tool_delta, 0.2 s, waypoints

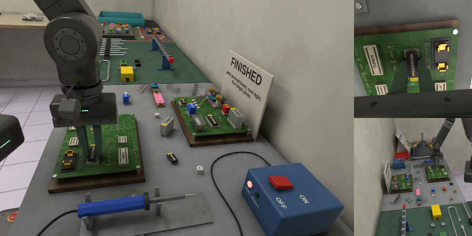R -158 311 376, 0 100 0, -97 0 -22, 15. Base. Camera 361, 3 51 86, 100 -7 0

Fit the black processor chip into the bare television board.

R499500500500500500515 B500500500
